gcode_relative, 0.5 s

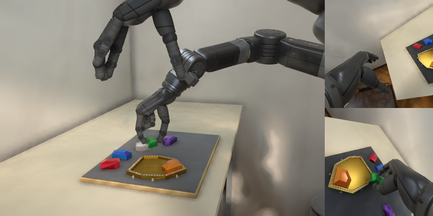R 626 -230 67, 0 0 -100, 96 29 0, 15, tips 15 26 124, 15 68 125, 6 45 63, -10 43 56, -22 42 51. L 585 68 277, 0 0 -100, -100 0 0, 96, tips 15 12 123, 21 -106 124, 4 -106 125, -13 -107 122, -28 -104 102. Camera 493 525 321, 13 -97 -22, -99 -13 -1

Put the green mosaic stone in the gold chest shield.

T1 G91 G1 X-11.9 Y59.6 Z-0.4 A-0.5 B-0.1 C40.6 S0.4
